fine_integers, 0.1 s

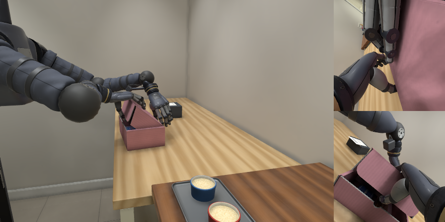R 500 -5 123, 49 11 -86, 83 25 50, 81, tips 17 0 124, 23 102 126, 3 91 124, -12 88 122, -27 91 109. L 619 1 68, 21 2 -98, -13 99 -1, 80, tips 15 1 124, 21 -95 125, 4 -94 125, -13 -95 122, -27 -94 107. Base. Camera 404 -914 357, 25 94 -25, 96 -26 0
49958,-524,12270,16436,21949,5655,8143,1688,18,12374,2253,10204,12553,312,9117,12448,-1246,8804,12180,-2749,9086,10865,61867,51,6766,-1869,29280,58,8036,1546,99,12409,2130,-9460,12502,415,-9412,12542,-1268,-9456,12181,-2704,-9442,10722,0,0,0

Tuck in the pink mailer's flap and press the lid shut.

50381,-594,12372,17028,22562,5160,8343,1691,-180,12374,2252,10385,12508,316,9272,12448,-1244,9006,12180,-2749,9286,10815,61931,46,6711,-1868,29289,58,8075,1545,86,12398,2100,-9453,12500,416,-9453,12541,-1262,-9535,12167,-2728,-9598,10700,4,0,3
